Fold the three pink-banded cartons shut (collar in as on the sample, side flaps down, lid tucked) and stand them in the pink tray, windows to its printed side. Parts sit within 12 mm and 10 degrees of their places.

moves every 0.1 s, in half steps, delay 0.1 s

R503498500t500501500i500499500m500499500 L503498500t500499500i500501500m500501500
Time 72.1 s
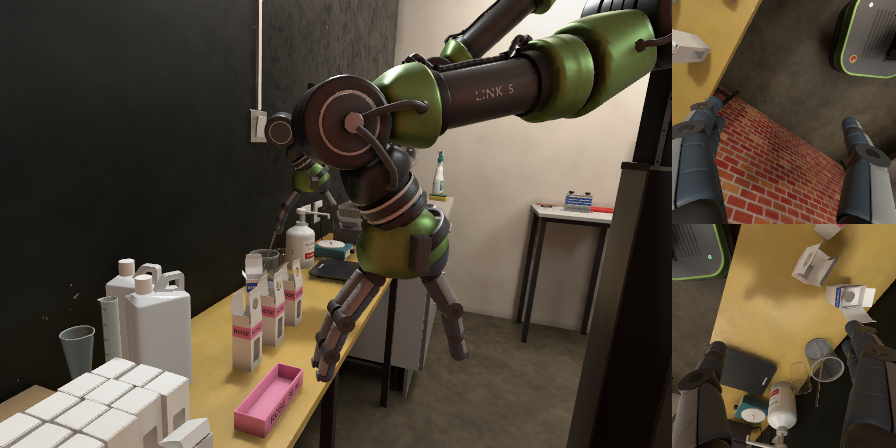C512 R486555481500600500403500475126t500425646i512574647m488574647e551470478 L517555340500600500597500525126t500575645i512426647m488426647e579468355

R496492490499494501500t500509500i500491500m500491500 L498496504501498507500t500491500i500509500m500509500
R488482476496484504500t500512500i500488500m500488500 L491494511504494516500t500488500i500512500m500512500
R477470456493472507500t500511499i500489499m500489499 L485488519506490527500t500489500i500511500m500511500
R469460438491460511500t500510499i500490499m500490499 L482480525509486538500t500489500i500511500m500511500
R467454424490454512500t500501500i500499500m500499500 L484466526510482546500t500489500i500511500m500511500
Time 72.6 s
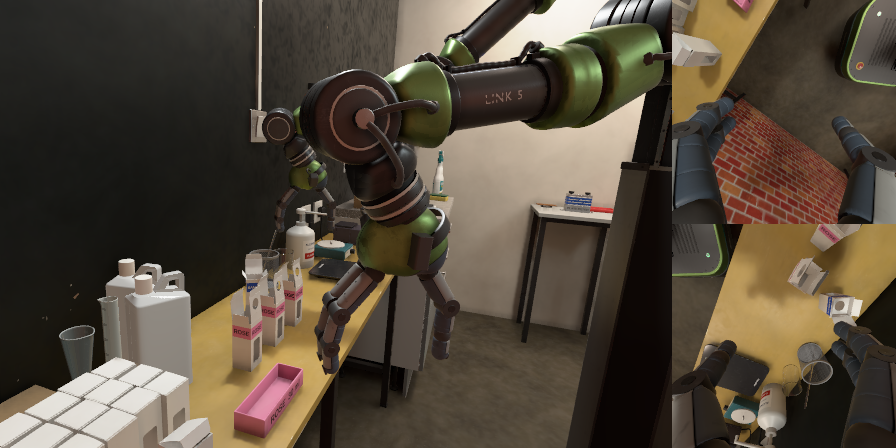C512 R484553477498600498406497467105t500438646i512560647m488560647e551470477 L515554341492600502596508528106t500562646i512439647m488439647e582472356

R464450418490450512500t500511501i500492501m500492501 L487452524513480548500t500489500i500511500m500511500
R468448414488448511500t500505500i500495500m500495500 L491440522514478547500t500489500i500511500m500511500
R471446414490448510500t500511501i500492501m500492501 L494432520514476547500t500489500i500511500m500511500
R475446416491448508500t500523499i500482500m500482500 L494434520516474546500t500489500i500511500m500511500
R480446415493448510500t500498500i500501500m500501500 L491438520517474544500t500497500i500503500m500503500
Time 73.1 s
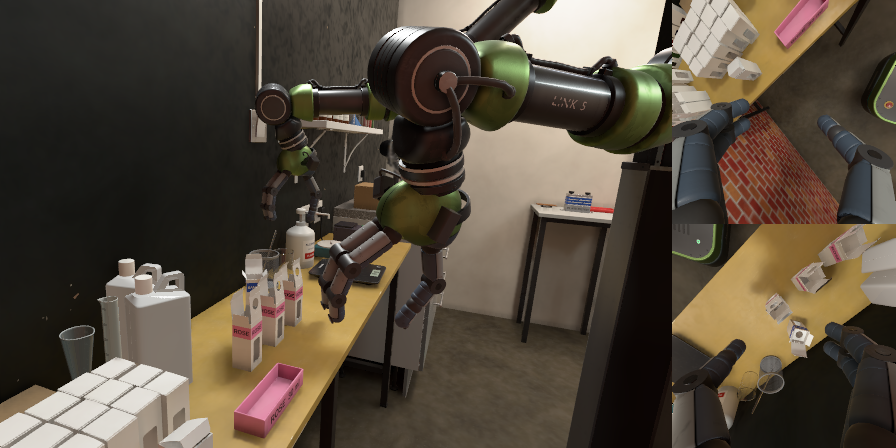C512 R476543461493599489423487438084t500450646i512551647m488551647e551470470 L511544346461592506584533543072t500545646i512456647m488456647e600484359

R484444413493448510500t500491499 L487444524519474543500t500485498i500511499m500511499
R488444415494448508500i500509499m500509499 L485448525520472542500t500498500i500502500m500502500
R494442415496446507500 L485452525520470542500t500486497i500512498m500512498
R497440415496446507500 L484456526523470542500t500503500i500499500m500499500
R501440417496446507500 L482460525523470539500
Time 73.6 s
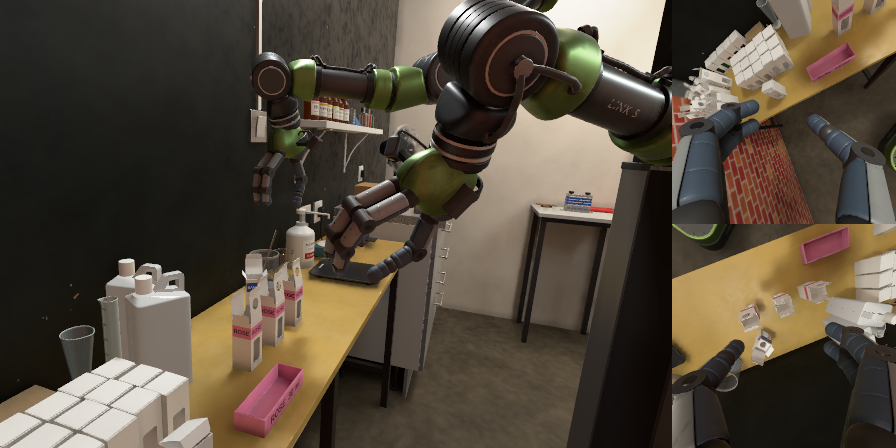C512 R473533444493598482450481415090t500446646i512553647m488553647e552469463 L507534350436576506562548562048t500532644i512467646m488467646e614490362

R505440418497448506500 L482464525524470537500
R508438418500448506500 L482468525526468536500
R512438420500446506500 L484474526526468536500
R516436421500446506500 L484476526527468535500
R520438423501446504500 L484478526529468533500
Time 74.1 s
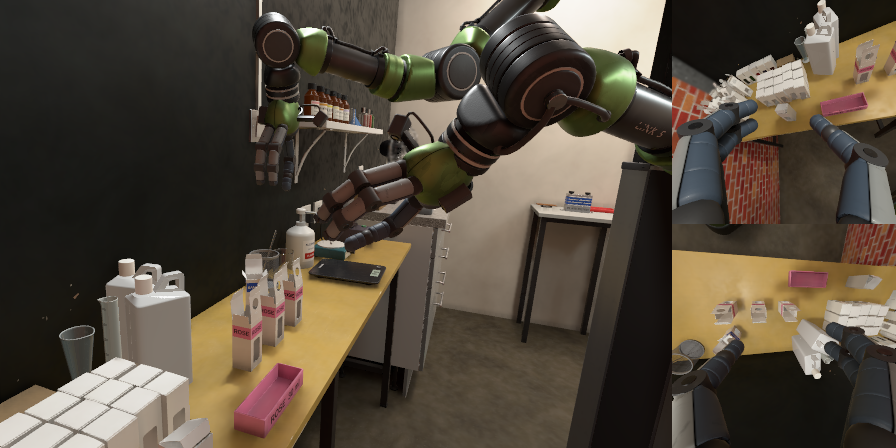C512 R474521428496598479484479404090t500446645i512553647m488553647e554469455 L503527355418557502535548580057t500538645i512463646m488463646e624494366

R523436426503448506500 L484480526530468532500
R526436426504448504500 L481482526532466531500
R529434429506448506500 L481484526533466529500
R533434430507446504500 L481484526535466528500
R536434433507446504500 L482482528535468525500
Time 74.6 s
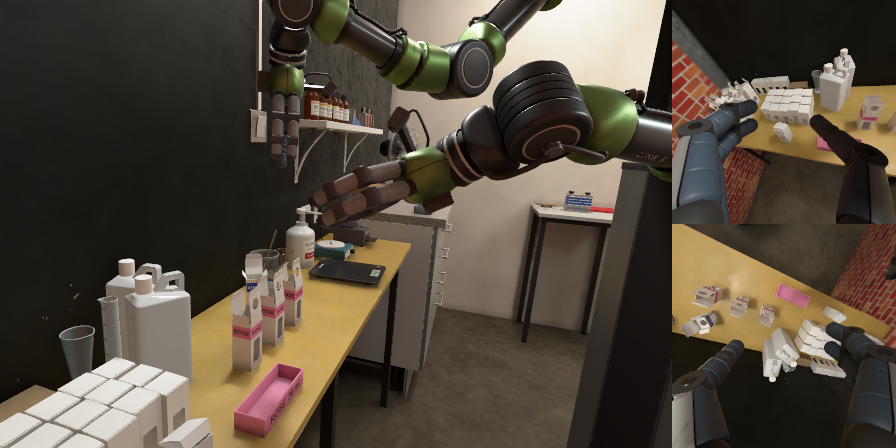C512 R478509413500598481520481404090t500446645i512553647m488553647e556468448 L499523360409540492507534594058t500538645i512463646m488463646e632495369

R538434436508448506500 L484480526535468525500
R541434439510448505500 L484478526536470524500
R544432442511448506500 L482476525535470522500
R548432443513448505500 L485478522531474518500
R550430445514448506500 L488482517524480513500
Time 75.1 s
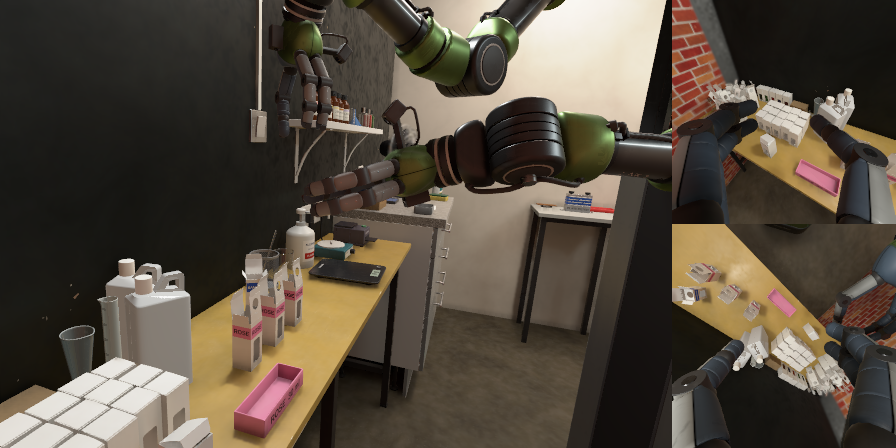C512 R486496401503599488553488416090t500446645i512553647m488553647e560467441 L495519365406529480483510598058t500538645i512463646m488463646e636495371

R549432450514450506500 L494488511517488509500
R549434456514452506500
R543442464511460506500
R536454474510468505500 L501498504
R525470482506480503500
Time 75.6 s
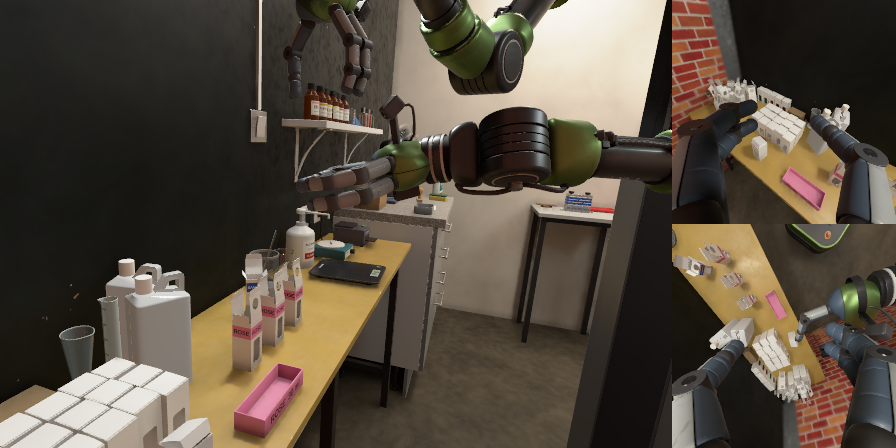C512 R495484392501600498577498436090t500446645i512553647m488553647e565467434 L493517366406526476475500597058t500538645i512463646m488463646e636495371

hold
R506492497501496501500
hold
hold
R503498503500500500500
hold
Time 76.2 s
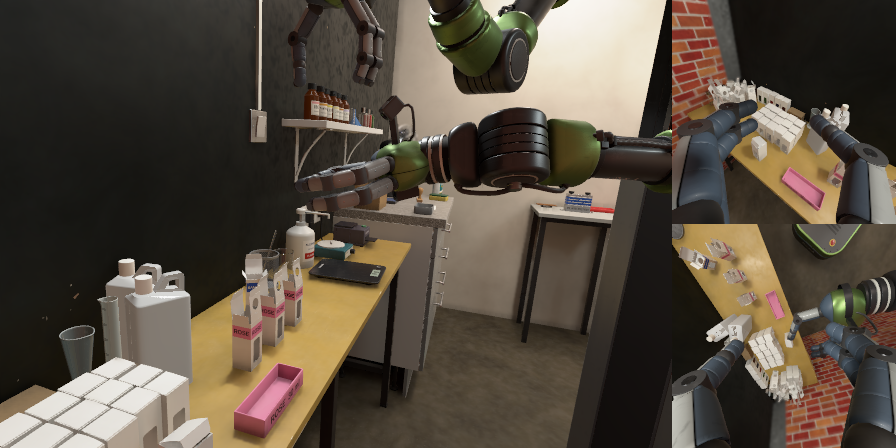C512 R497481390500600500581500442090t500446645i512553647m488553647e566467432 L493517366406526476475500597058t500538645i512463646m488463646e636495371

hold
hold
R504498504 L504496504
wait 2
R504498504
hold
R503498503
L501498501
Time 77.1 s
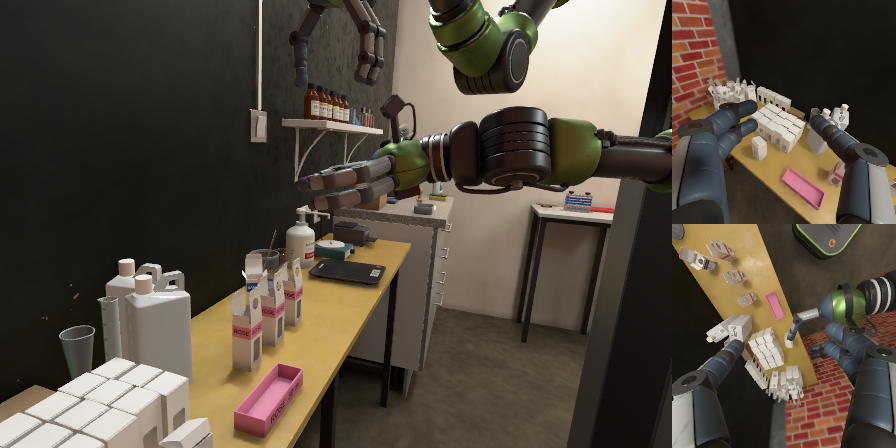C512 R497481390500600500581500442090t500446645i512553647m488553647e566467432 L494517366406526476475500597058t500538645i512463646m488463646e636495371

B500501499
B501505492
B503513479
B506522464
B509530451
B511537441
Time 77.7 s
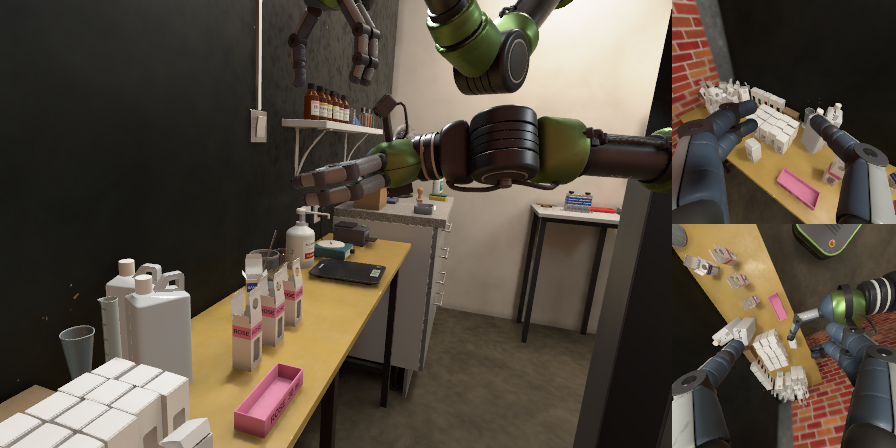C512 R495481395500600500578500437090t500446645i512553647m488553647e567467432 L490517371405526481481500598058t500538645i512463646m488463646e633495367

B513542432
B514545426
B515547423
B515547423
B514545425
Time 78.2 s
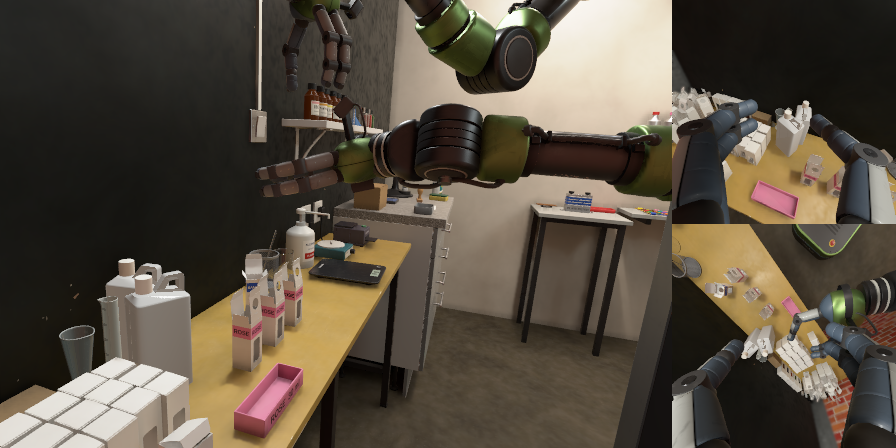C512 R488481409500600500560500420090t500446645i512553647m488553647e567467429 L478517388404526505505500600058t500538645i512463646m488463646e615495350

B513541431
B511536440
B509529451
B506522464
B503513478
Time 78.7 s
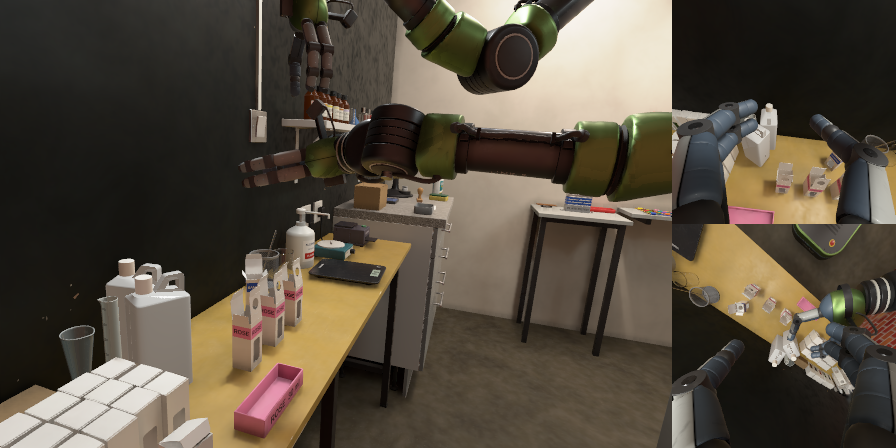C512 R485481426500600500540500408090t500446645i512553647m488553647e567467427 L470517407407526527528499596058t500538645i512463646m488463646e596495339

hold
hold
hold
hold
hold
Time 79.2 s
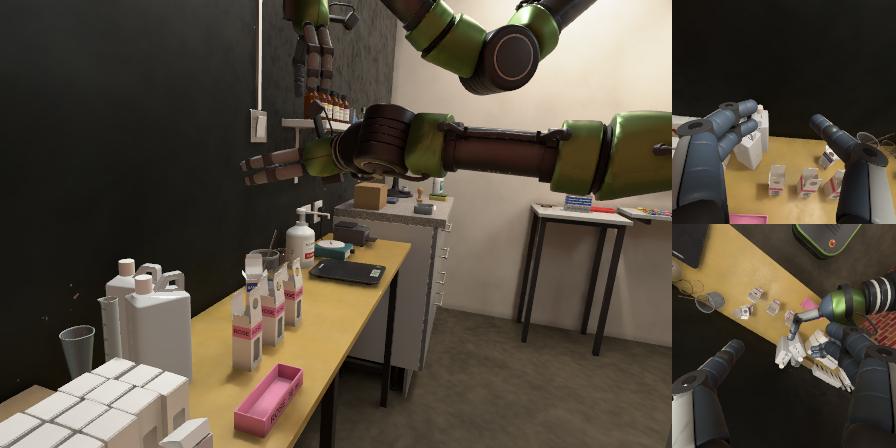C512 R486481430500600500537500407090t500446645i512553647m488553647e567467427 L470517411408526531532500595058t500538645i512463646m488463646e593495338

hold
hold
hold
hold
hold
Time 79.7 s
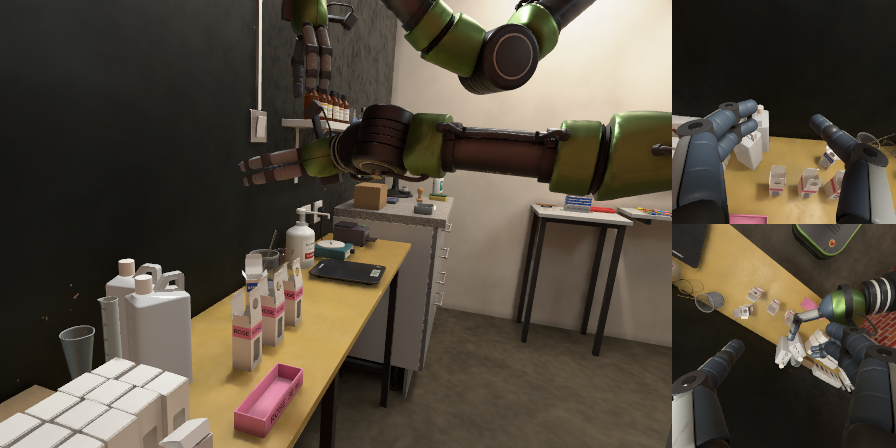C512 R486481429500600500537500407090t500446645i512553647m488553647e567467427 L470517411408526531532500595058t500538645i512463646m488463646e592495338

hold
hold
hold
L518506496
L538512491
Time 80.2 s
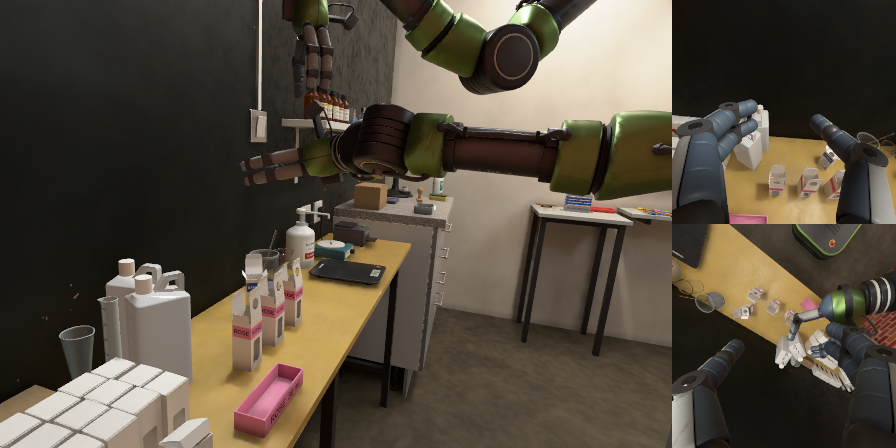C512 R486481429500600500537500407090t500446645i512553647m488553647e567467427 L470517411408526531532500595058t500538645i512463646m488463646e592495338

L558520489
L564522486
L560522487
L546516490
L528508495
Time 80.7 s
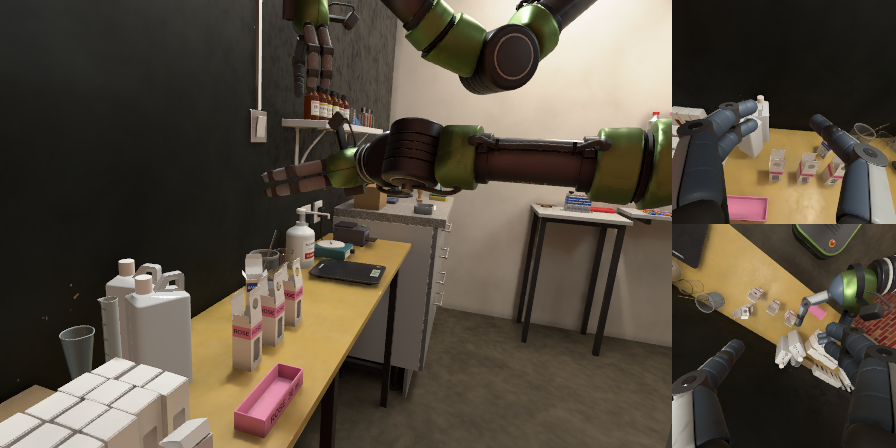C512 R486481429500600500537500407090t500446645i512553647m488553647e567467427 L480521409408526531532500595058t500538645i512463646m488463646e600496334

hold
hold
hold
hold
hold
R506500500 L503500500
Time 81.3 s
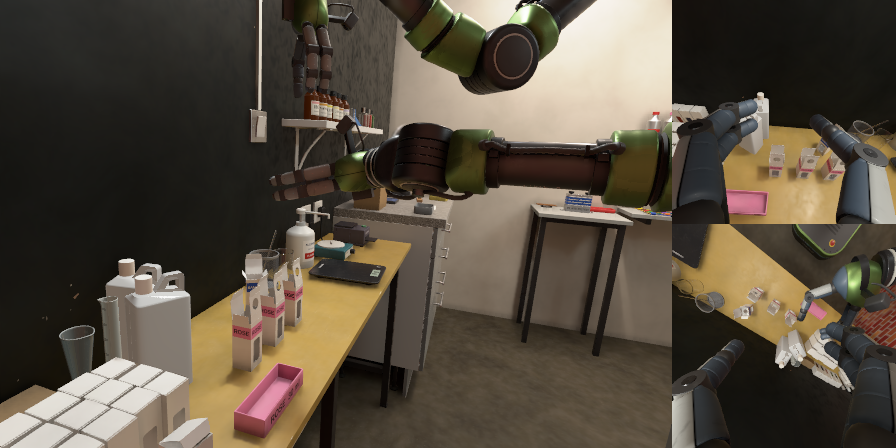C512 R486481429500600500537500407090t500446645i512553647m488553647e567467427 L482522408408526531532500595058t500538645i512463646m488463646e603495332

R503506500e499506501 L503506500e497508503
R503516500e499516501 L503516500e497518503
R501528501e497528500 L501528501e497530503
R503540500e497540500 L501540501e497542503
R503550500e499550501 L501550501e497550503
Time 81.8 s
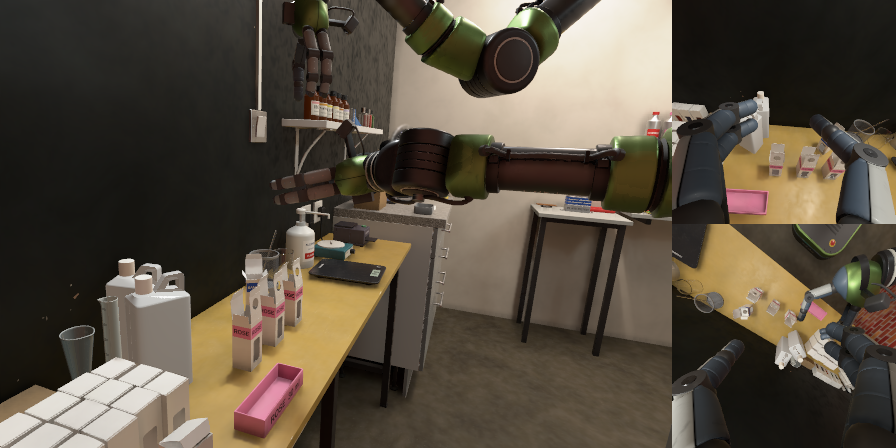C512 R486483429500600500537500407090t500446645i512553647m488553647e567469427 L482524408408526531532500595058t500538645i512463646m488463646e603497332

R503560500e501556501 L503560500e497556503
R504566502e501560501 L503568500e497558503
R504568502e501560501 L503568500e497558503
R504564502e501558501 L503562500e497558503
R503556500e499556501 L503554500e497556503
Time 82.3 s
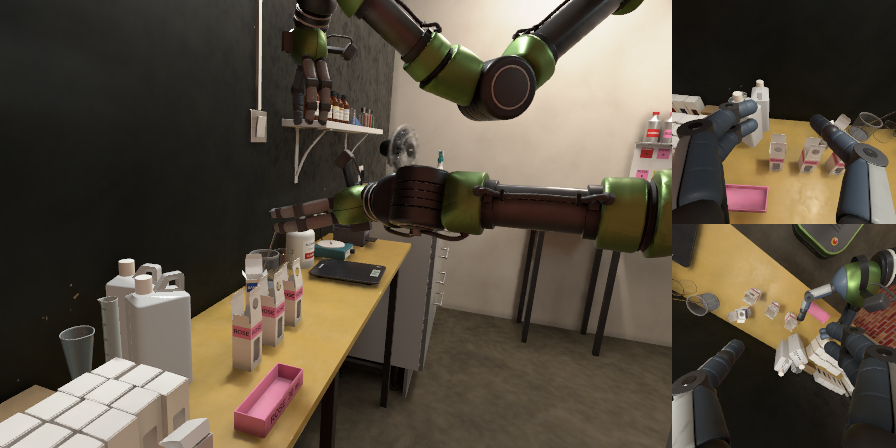C512 R486495429500600500537500407090t500446645i512553647m488553647e567480427 L482536408409526531532500595058t500538645i512463646m488463646e602508332

R503554500e497554500 L503554500e499556501
R503554500e497554500 L503556500e497556503
R503554500e499554501 L503554500e497556503
R501552501e497554500 L501552501e497556503
R501554501e499556501 L501554501e497558503
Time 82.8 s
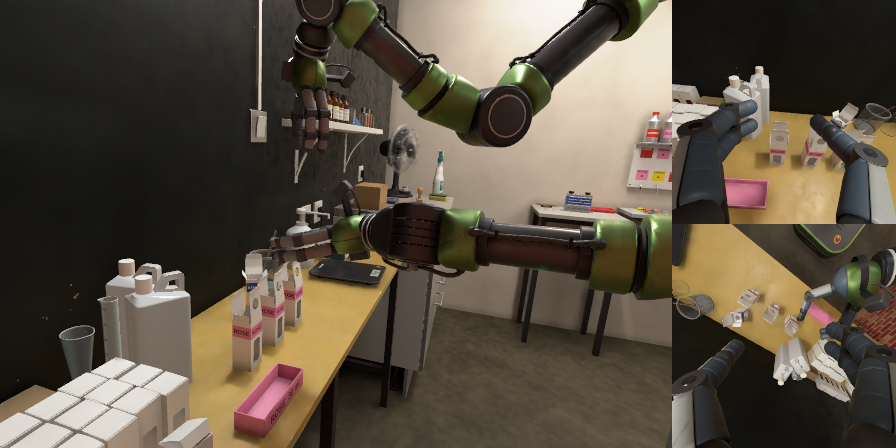C512 R486506429500600500537500407090t500446645i512553647m488553647e568491427 L482547408408526531532500595058t500538645i512463646m488463646e602519332

R503554503e497556500 L501554501e497558503
R504554502e499556501 L503554500e499558501
R504556502e499556501 L503556500e499558501
R503556500e497556500 L503554500e499558501
R503558500e499556501 L503556500e499558501
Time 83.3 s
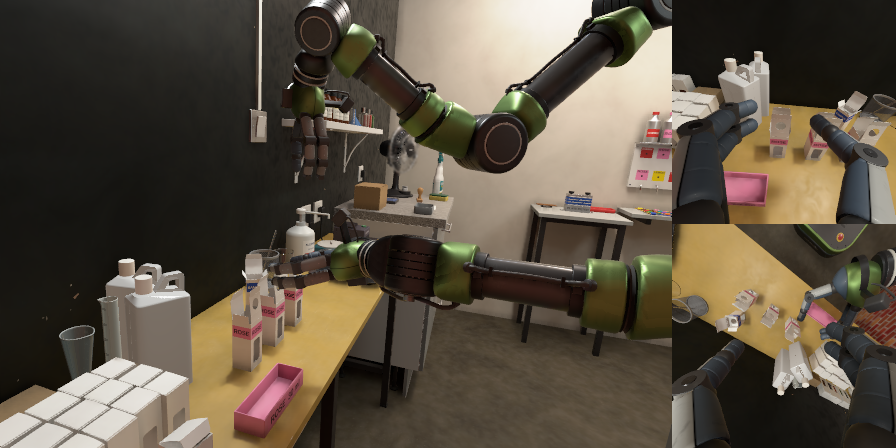C512 R486517429500600500537500407090t500446645i512553647m488553647e568502427 L482558408408526531532500595058t500538645i512463646m488463646e602530332

R503554500e497556500 L503554500e499558501
R503554500e497556500 L503556500e499558501
R503556500e497556500 L501556501e497558503
R503556500e499556501 L501556501e497558503
R503558500e499556501 L501556501e497558503
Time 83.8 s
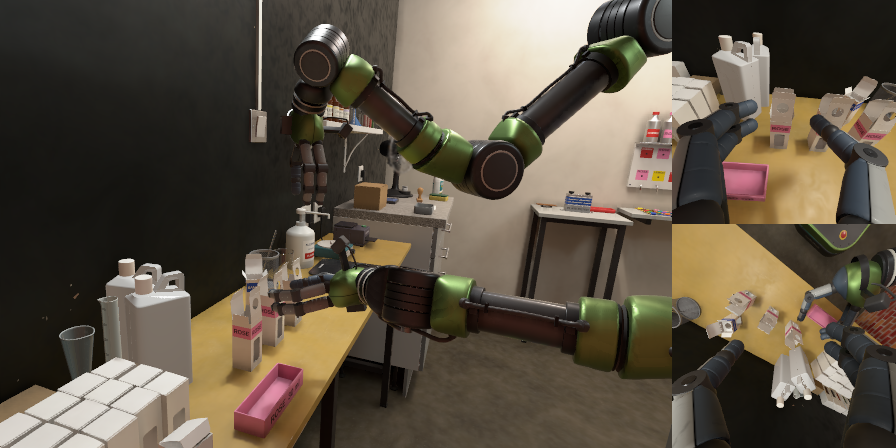C512 R486528429500600500537500407090t500446645i512553647m488553647e567513427 L482569408408526531532500595058t500538645i512463646m488463646e602541332

R503558500e499556501 L503558500e499558501
R501556501e499556501 L503556500e499558501
R501556501e499556501 L503556500e499558501
R501554501e499556501 L501556499e499558501
R503554500e497556500 L501554499e499558501
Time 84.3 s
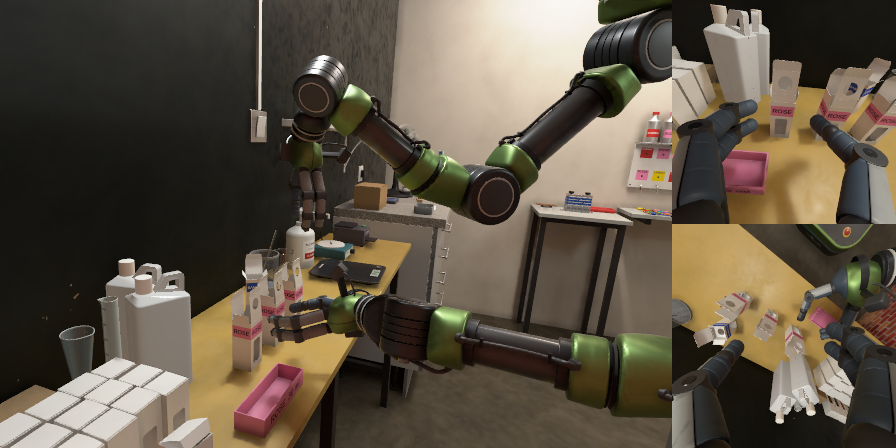C512 R486539429500600500537500407090t500446645i512553647m488553647e567524427 L482581408408526531532500595058t500538645i512463646m488463646e602552332

R503548500e497554500 L501548501e499558501
R503540500e494550500 L501540501e499556501
R503530500e494538500 L501530501e499542501
L503518500
hold
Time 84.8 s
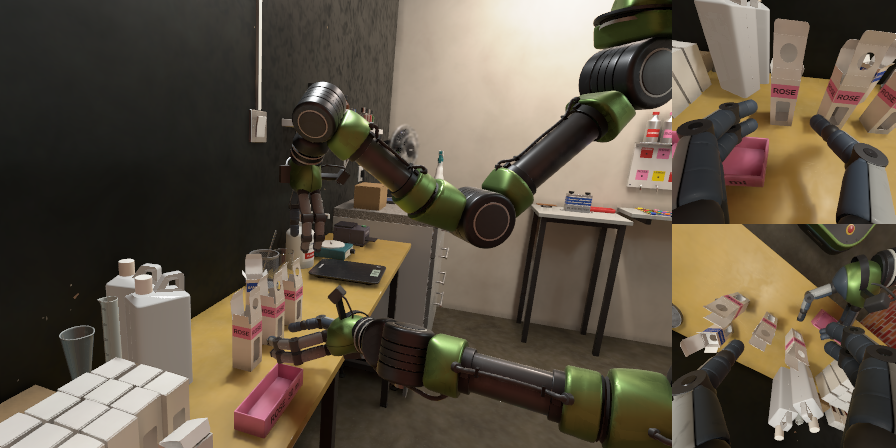C512 R486549429500600500537500407090t500446645i512553647m488553647e567535427 L482590408408526531532500595058t500538645i512463646m488463646e602563332

hold
hold
R512510472500498503500 L477506508499500501500t500498500i500502500m500502500
R521516441 L451512516
R528524413500496506500 L431516524t500494500i500504500m500504500
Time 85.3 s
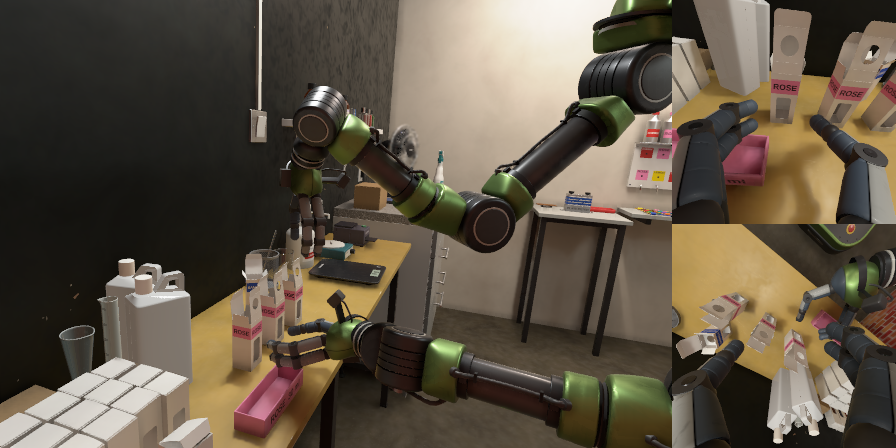C512 R487550427499600500537500407090t500446645i512553647m488553647e567536426 L481591409408526531532500595056t500537645i512464647m488464647e602564333

R531526402500496506500 L427518525t500499500i500501500m500501500
R534526399501496507500 L434516524t500497500i500503500m500503500
R534524405500496506500 L446514518i500503500m500503500
R526518431 L466508513t500497500i500502500m500502500
R515510461500498503500 Lt500499500i500502500m500502500
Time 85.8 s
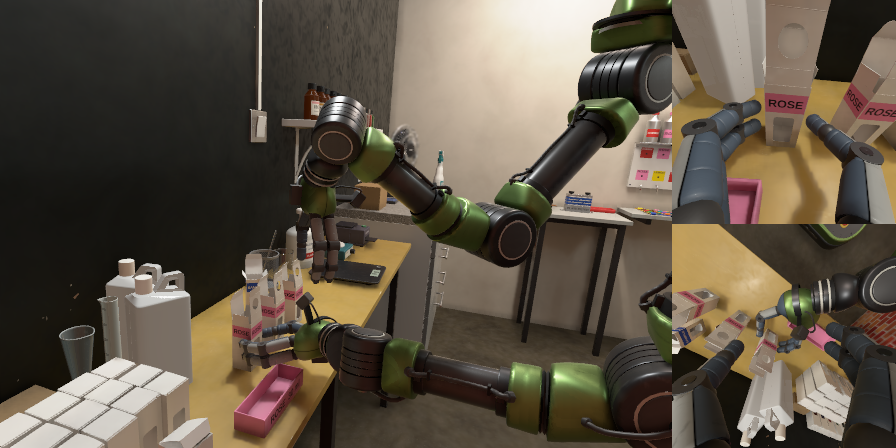C512 R492555409495600501539502408090t500446645i512553647m488553647e573540419 L468595413408525531532500595048t500533645i512467647m488467647e590564339

R507504485 L494500503t500497500i500503500m500503500
Lt500497500i500503500m500503500
Lt500495500i500505500m500505500
Lt500495500i500505500m500505500
Lt500495500i500505500m500505500
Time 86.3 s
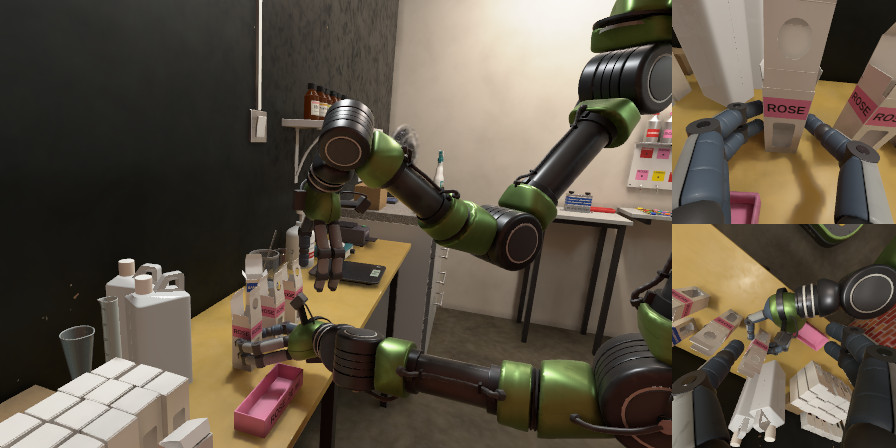C512 R493556406495600501540503408090t500446645i512553647m488553647e575541417 L466595413408526531532500595039t500528645i512472647m488472647e587564341

Lt500500501i500501500m500501500
Lt500497499i500502499m500502499
L504498502t500494498i500504499m500504499
L517494506
L532488514i500505499m500505499
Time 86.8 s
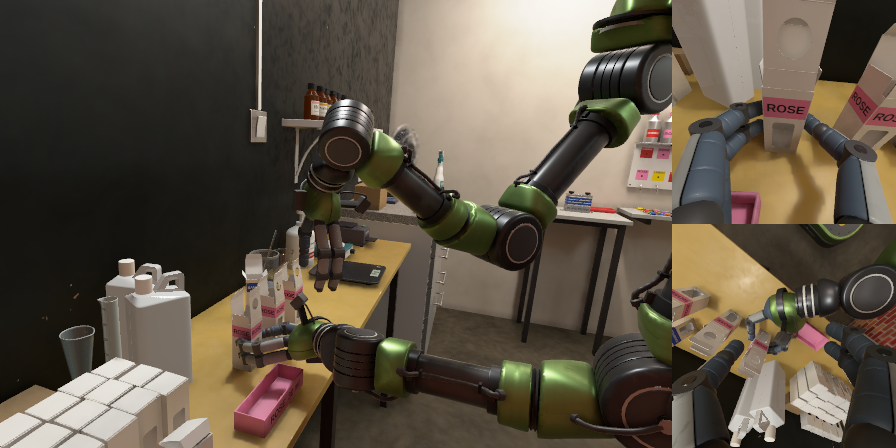C512 R493556406495600501540503408090t500446645i512553647m488553647e575541417 L466595413408526531532500595036t500526645i512473647m488473647e587564341

L556488524
R503502500 L573492530
R503520500500502497500 L573496530t500495499
R501544501499504496500 L563500526
R501566501499504493500 L548506518
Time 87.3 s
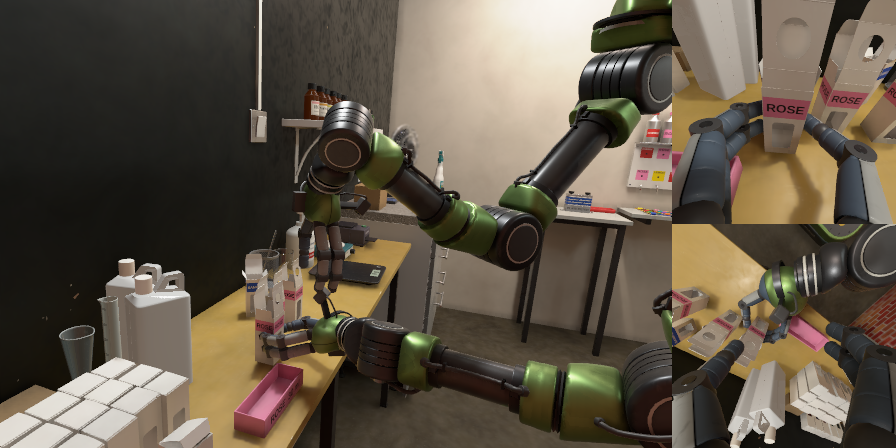C512 R493558405495600501539503408090t500446645i512553647m488553647e575541417 L477594418408526531532500595036t500526645i512473647m488473647e593564338

R501578501499506493500 L532510514
R501570501499504493500 L521510508
R501554501499504496500
R503532500 L506502503500502500500
hold
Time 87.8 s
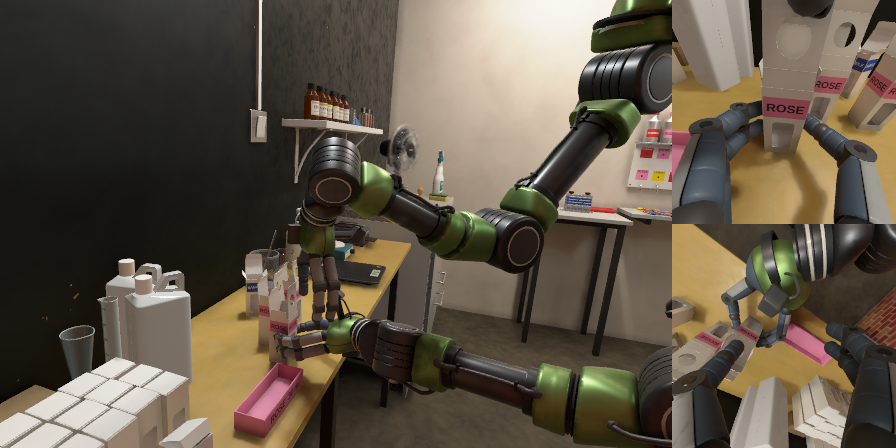C512 R493571406500600500537500407090t500446645i512553647m488553647e576542418 L482595420408525531532500595036t500526645i512473647m488473647e596565336

L503500500
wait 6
R500498500
hold
hold
R501498501
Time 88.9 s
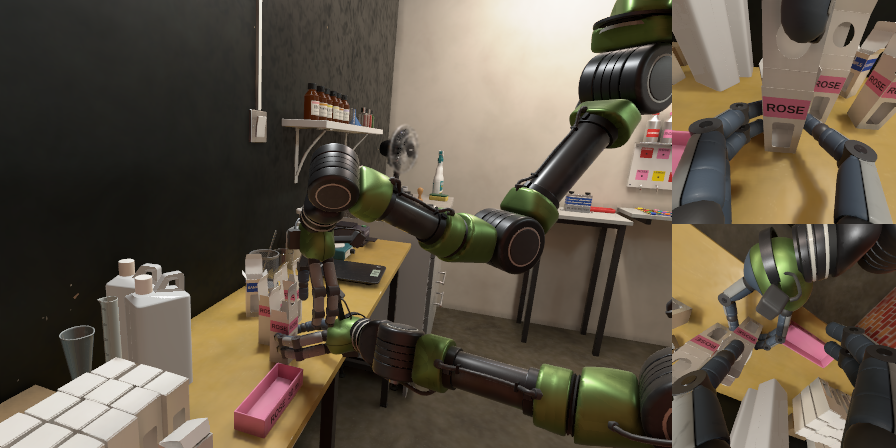C512 R493572405500600500536500407090t500446645i512553647m488553647e577542418 L482595420409526531532500595036t500526645i512473647m488473647e596565336

R501498501
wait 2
R499510501500502500500
R496522501501504501500
R491532503
R489536503
R484532504
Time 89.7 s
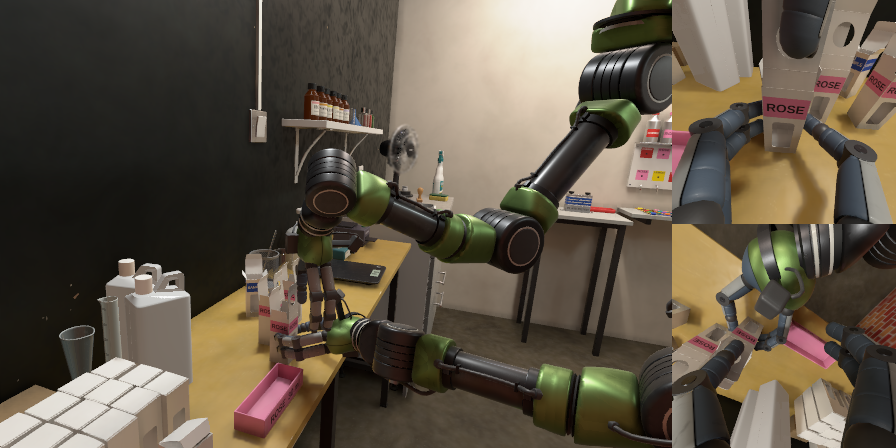C512 R492574406500600500535500406090t500446645i512553647m488553647e576542418 L482595420409526531532500595036t500526645i512473647m488473647e596565336

R481526507
R479518507
R481514507
R484512504
R490512504
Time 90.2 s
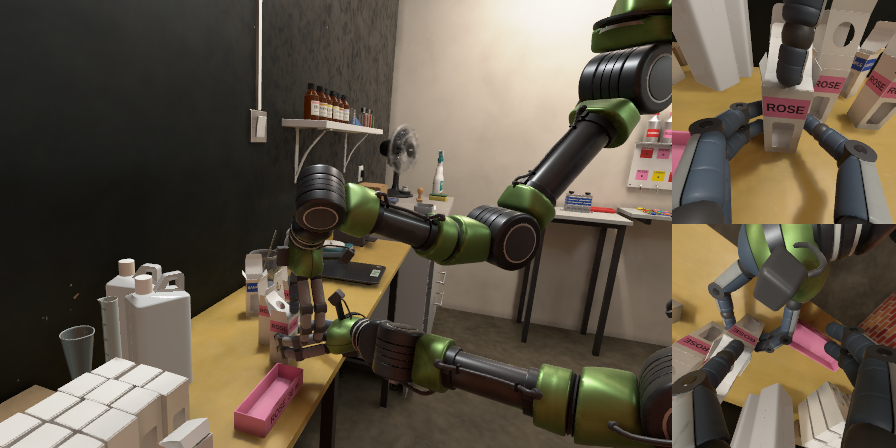C512 R488580406500600501535501406090t500446645i512553647m488553647e574541418 L482595420409526531532500595036t500526645i512473647m488473647e596565336

R494514503
R497514503
R499514501
R501512501t500501500 L501500501
hold
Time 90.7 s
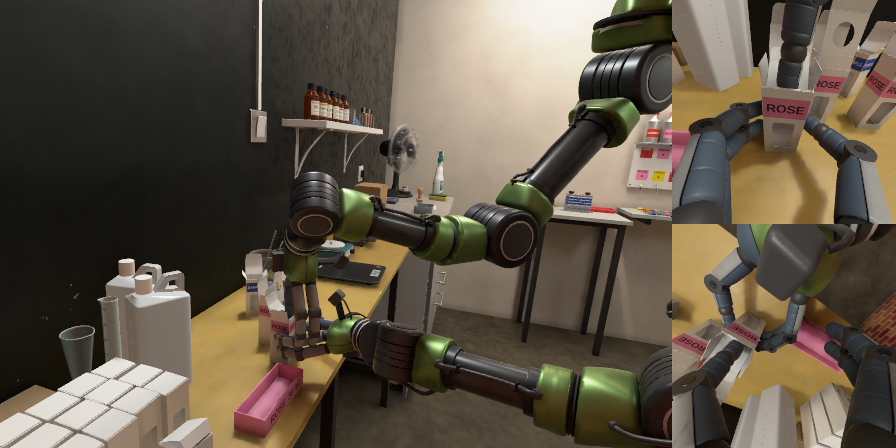C512 R486582407499600501535501406091t500445645i512553647m488553647e574540418 L482595420409526531532500595036t500526645i512473646m488473647e597565336

R501502501
R500492503
R498484507
R491478514
R484480521
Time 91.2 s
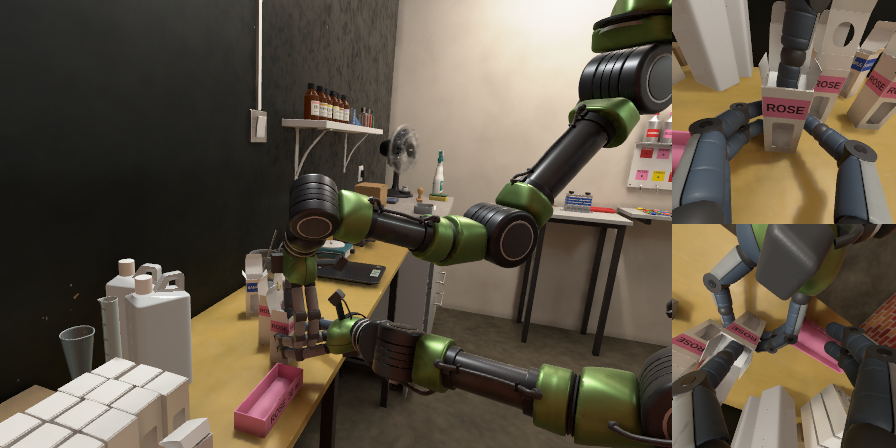C512 R486583407499600501535501406090t500446645i512553647m488553647e573540418 L482595420409526531532500595036t500526645i512473646m488473647e596565336

R484488521
R490500515
R500508508
R506510503
R510512499
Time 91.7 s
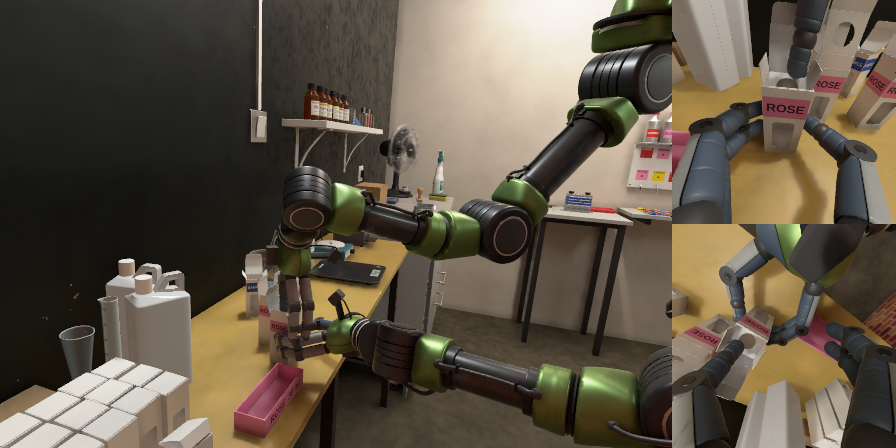C512 R484581410499600500535501406090t500446645i512553647m488553647e571539419 L482595420409526531532500595036t500526645i512473646m488473647e596565336

R511510497
R511512497
R510510499
hold
R503498500
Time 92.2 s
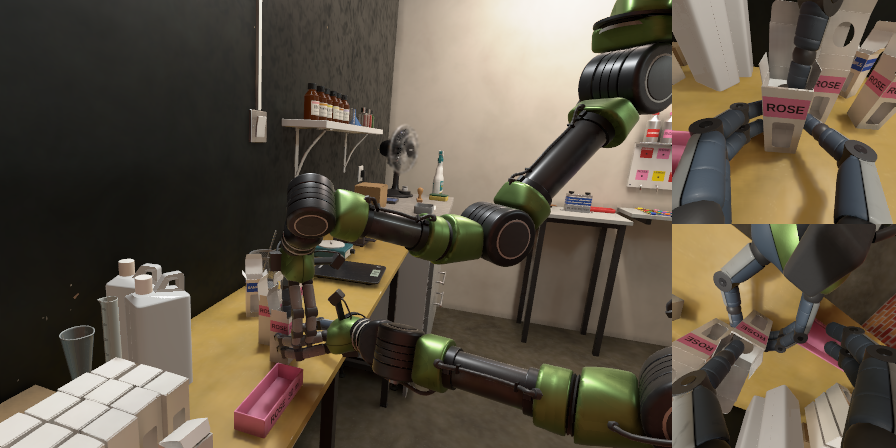C512 R485583410499600501535501406090t500446645i512553647m488553647e573540420 L482595420409526531532500595036t500526645i512473647m488473647e596565336

R500474500
R499450501
R503442511
R508452520
R509470521
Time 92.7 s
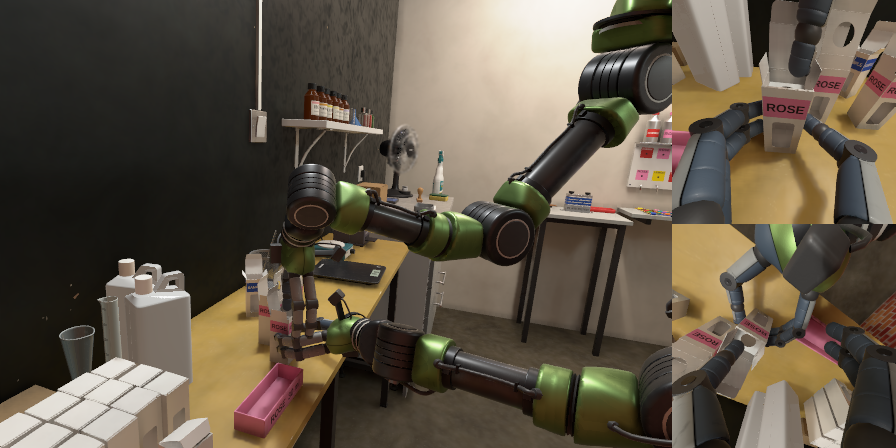C512 R485578410499600500535501406090t500446645i512553647m488553647e572539419 L482595420409526531532500595036t500526645i512473646m488473647e596565336

hold
hold
hold
hold
R507506516500504500500
R508514526499508499500
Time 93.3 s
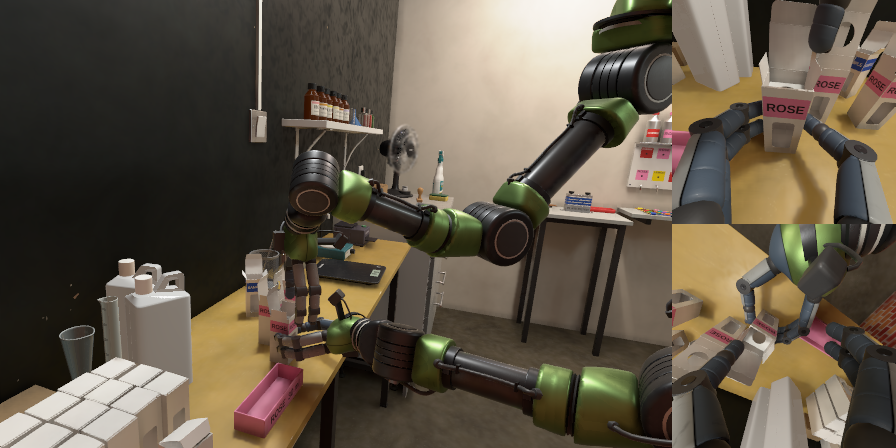C512 R486575413499600500535501406090t500446645i512553647m488553647e573540421 L482595420409526531532500595036t500526645i512473646m488473647e596565336

R505522517
R499526496
R493526479
R492522471
R494516476
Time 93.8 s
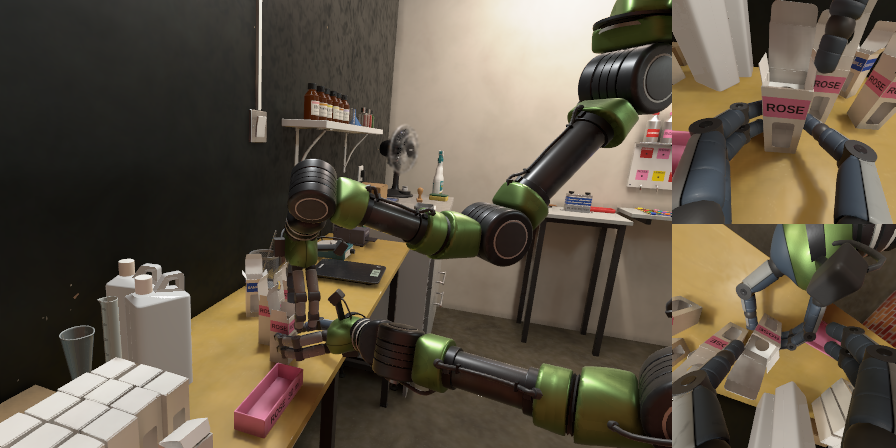C512 R486579414500600500531500405090t500446645i512553647m488553647e573540421 L482595420409526531532500595036t500526645i512473647m488473647e596565336

R495506483t500505500i500496500m500496500
R492484483500504500500t500513500i500488500m500488500
R489466477500508500500i500488500m500488500
R482460470500510500500t500501500i500499500m500499500
R478468465500512500500t500504500i500496500m500496500
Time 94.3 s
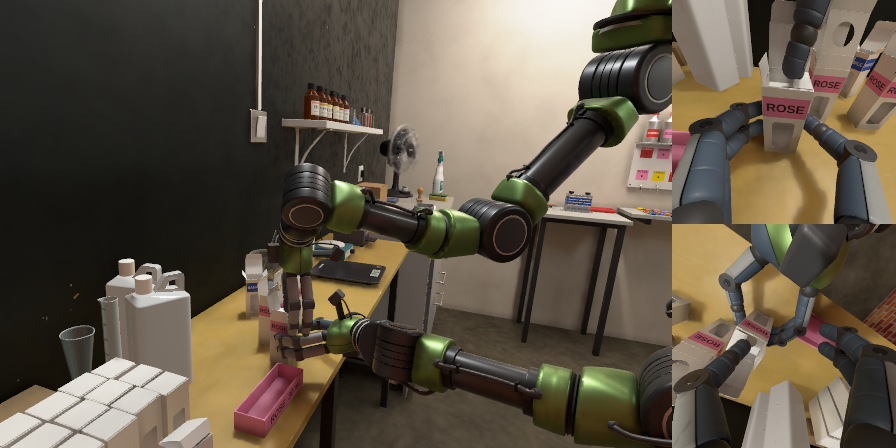C512 R484579410500600500530500405071t500456645i512544647m488544647e570537419 L482595420409526531532500595036t500526645i512473646m488473647e596565336

R477488464t500504500
R481504468i500495500m500495500
R492518488t500502500i500499500m500499500
R504524513t500505500i500496500m500496500
R512524530499496501500t500502500i500499500m500499500
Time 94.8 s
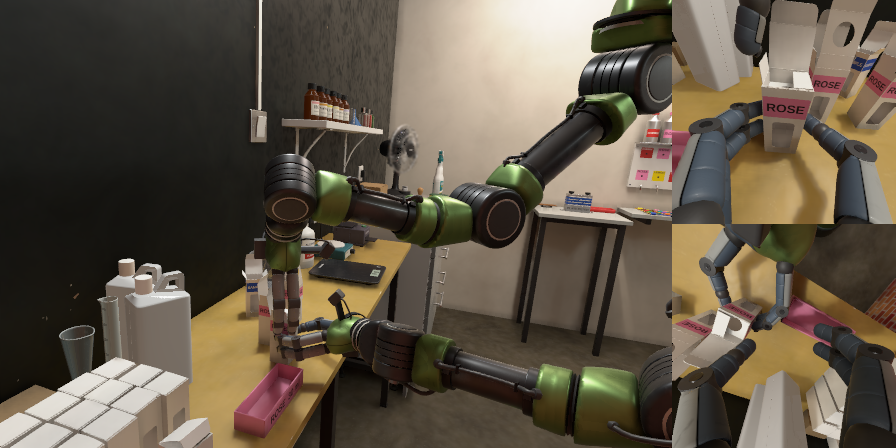C512 R480577403500600500525500403063t500460645i512540647m488540647e565531415 L482595420409526531532500595036t500526645i512473646m488473647e596565336

R515522536499492501500t500505500i500496500m500496500
R516516529499482501500t500499500i500499500m500499500
R517506517500472500500t500498500
R513486490500462500500t500496500
R507470466500458500500t500496500
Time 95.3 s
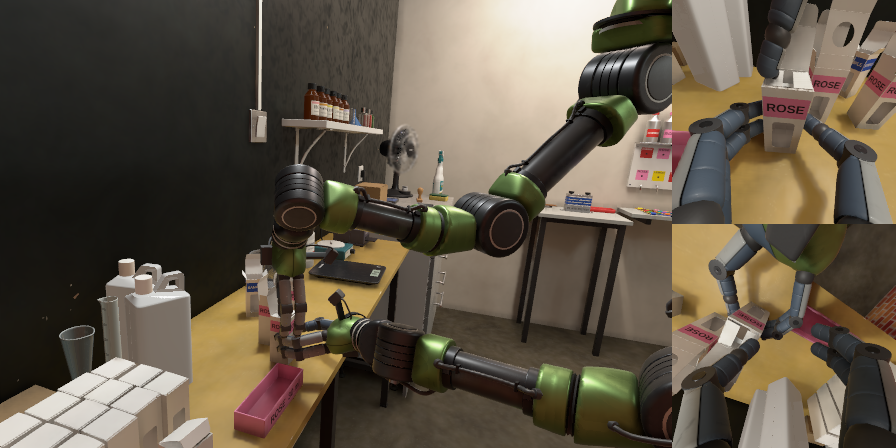C512 R482580408500600500532500405057t500463645i512538647m488538647e569536418 L482595420409526531533500595036t500526645i512473647m488473647e596565336

R502468462500466500500
R501476475t500500501
Rt500501500
hold
hold
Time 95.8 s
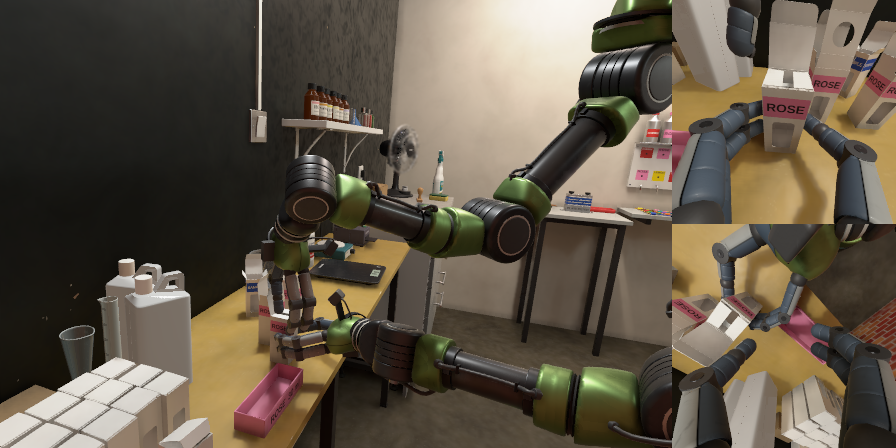C512 R483576403500600500550500413060t500460646i512538647m488538647e571537417 L482595420409526531533500595036t500526645i512473646m488473647e596565336

hold
R477496499501484501500t500508500i500492500m500492500
R452498504501468501500t500512500i500488500m500488500
R430504528501456501500t500512500i500488500m500488500
R426512559500450500500t500505500i500496500m500496500
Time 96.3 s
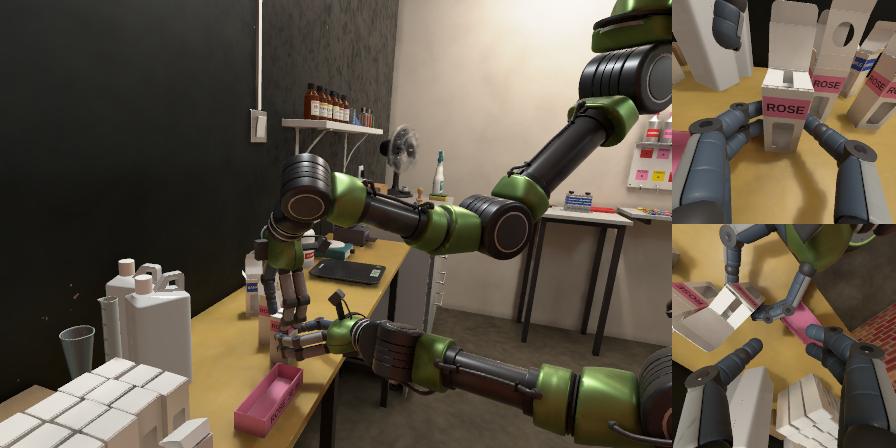C512 R478576403500600501558500419043t500470645i512530647m488530647e570536417 L482595420409526531533500595036t500526645i512473646m488473647e596565336

R451514585499448501500t500504499i500497499m500497499
R485510597499448501500t500503500i500496500m500496500
R519496584500448503500t500504500i500495500m500495500
R542480562500448503500t500504500i500496500m500496500
R553472533501448501500t500504500i500495500m500495500
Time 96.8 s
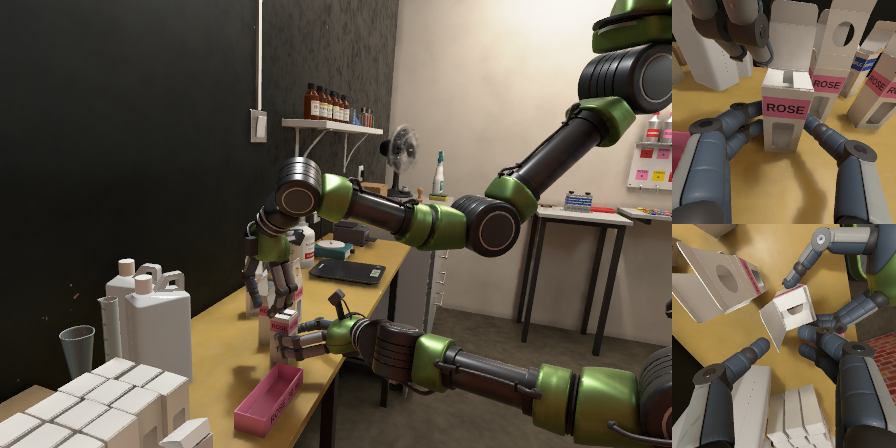C512 R472578418500600500582500443029t500476645i512523647m488523647e569537425 L482595420409526531533500595036t500526645i512473646m488473647e597565336

R555474511500452500500t500504500i500495500m500495500
R552486497500464500500t500504500i500495500m500495500
R546498490t500504500i500496500m500496500
R537508490t500501500i500499500m500499500
R527512491t500505499i500496499m500496499
